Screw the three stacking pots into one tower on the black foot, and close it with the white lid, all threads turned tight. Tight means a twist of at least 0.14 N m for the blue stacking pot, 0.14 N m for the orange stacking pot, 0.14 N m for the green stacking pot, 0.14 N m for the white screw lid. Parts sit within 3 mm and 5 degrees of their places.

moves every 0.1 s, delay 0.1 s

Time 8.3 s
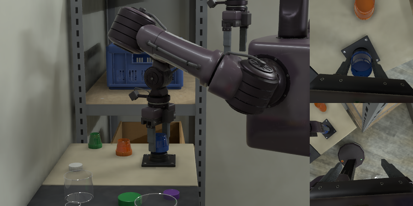C512 R567548645500600500553500585110e645488643 L507616612500600500561500580056e492522543

L500505499
L500504498
L501503498
hold
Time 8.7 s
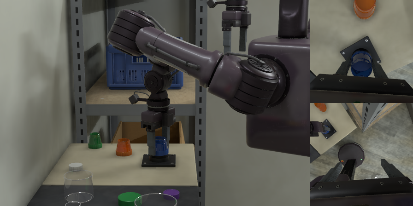C512 R567548645500600500553500585110e645488643 L507619612500600501561499580057e492523543

L500501499
hold
hold
L500501499500515500500e503495503
L500501499500531500500
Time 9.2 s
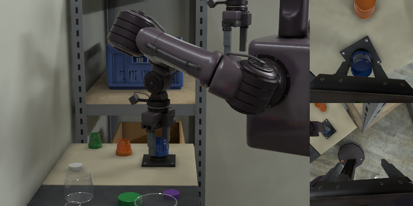C512 R567548645500600500553500585110e645488643 L507619612500600501568499574056e492522544

L500501499500543501500
L500501499500551501500e508488504
L500501499500554501500
L500501499500554501500e509487505
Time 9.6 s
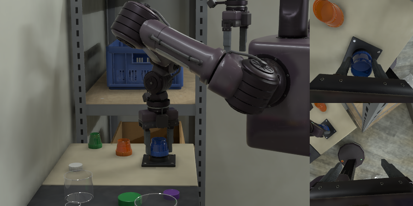C512 R567548645500600500553500585110e645488643 L507619612501600500599499510056e495518545

L500501499500555501500
L500501499500555501500e511486505
L500501499501554501500
L500501499501554501500e511487505
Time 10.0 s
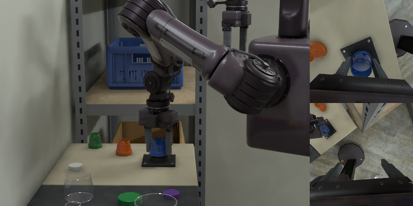C512 R567548645500600500553500585110e645488643 L507619612501600500575499433056e499512546

L500501499501555501500
L500501499501555501500
L500501499501554501500e507494503
L500501499501554500500
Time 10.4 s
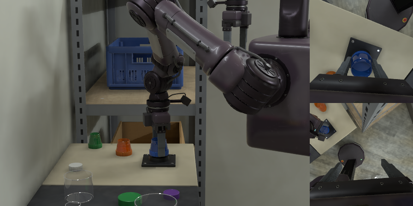C512 R568548645500600500553500585110e645488643 L507619612500600499501499400056e504507548

L500501499501554500500e501499500
L500501499501554500500e497503499
L500501499501554500500e499501500
L500501499501554500500e499501500
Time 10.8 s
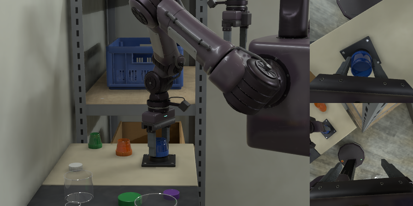C512 R567548645500600500553500585110e645488643 L507619612500600499427499432056e505506549

L500501499501554499500e497503499
L500501499501554499500e498502499
L500501499501554499500e497502499
L500501499500554499500e499501500
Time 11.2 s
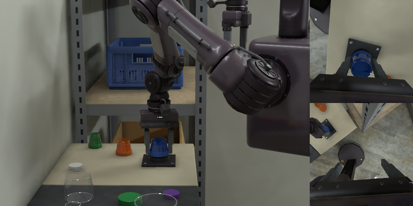C512 R568548645500600500553500585110e645488643 L507619612499600500400499508056e505506548

L500501499500554499500e500501501
L500501499500554499500e499502500
L500501499500554500500e498502501
L500501499500554500500e498503501
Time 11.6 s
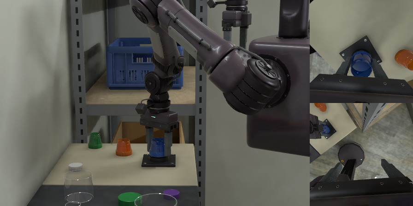C512 R568548645500600500553500585110e645488643 L507619612500600500439499579056e505506548

L500501499500554500500e499503501
L500501499500554500500e502500503
L500501499500554500500
L500501499500552500500
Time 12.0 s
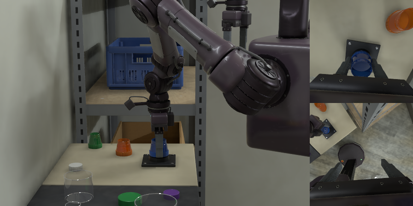C512 R567548645500600500553500585110e645488643 L507619612500600501517499599056e506505549

L500501499500543500500
L501501499500534501500e523486512
L500501499500523501500e532482516
L500501499500510500500
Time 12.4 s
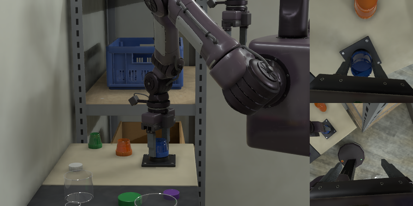C512 R567548645500600500553500585110e645488643 L507620612500600501565499576056e515498553

hold
hold
L500501499500499500510
hold
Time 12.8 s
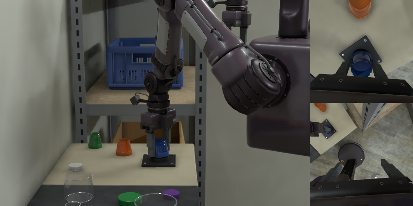C512 R567548645500600500553500585110e645488643 L507620612500600500566499575056e516498553

hold
hold
L500499499500497500500
L501499498500485500500
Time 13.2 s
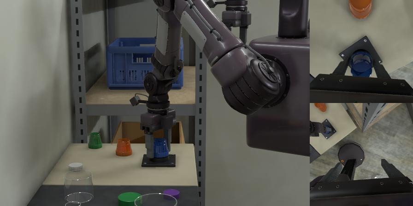C512 R567548646500600500553500585110e645488643 L507620612501600500565500576066e516498553

L501499498500471500500
L500499499500459500500
L500499500500450500500e478516492
L501499499500447500500e470523489
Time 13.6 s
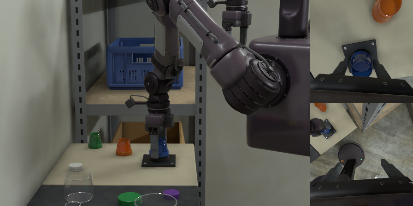C512 R568548645500600500553500585110e645488643 L507620612500600500511500599066e510502550

L500500498500447500500
L500500498500447500500
L501499499500447500500
L501499499500446500500
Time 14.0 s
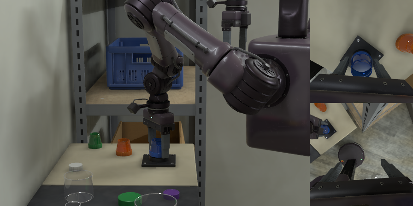C512 R567548645500600500553500585110e645488643 L507620612500600500435500576066e501510547

L501500499500446500500
L500500499500447500500
L500499499500447500500
L500499499500446500500
